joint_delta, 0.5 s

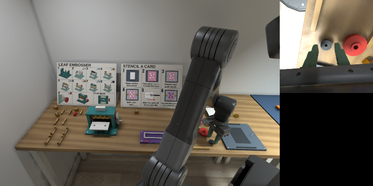R joints 81 32 105 0 43 -150, 61 -398 36, 0 0 -100, 94 -35 0, 36. Torso joints 438. Base. Camera -102 252 693, 63 -54 -56, -65 -76 0

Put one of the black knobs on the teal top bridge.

R500524509500466500500 B500500500
